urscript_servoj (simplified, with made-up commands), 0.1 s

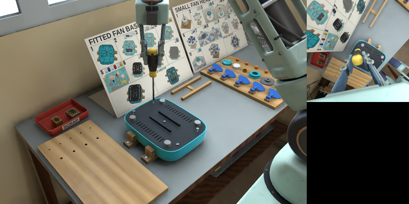R joints -6 38 -31 81 21 67 18, 576 -136 1023, 0 1 -100, -72 -69 -1, 31. Torso joints 372. Base. Camera -25 461 1469, 57 -57 -59, -71 -70 -1
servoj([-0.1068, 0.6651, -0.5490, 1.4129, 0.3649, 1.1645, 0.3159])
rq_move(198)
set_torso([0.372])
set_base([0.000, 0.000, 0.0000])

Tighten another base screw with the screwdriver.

servoj([-0.1821, 0.7074, -0.6745, 1.4033, 0.4506, 1.1903, 0.7792])
rq_move(214)
set_torso([0.370])
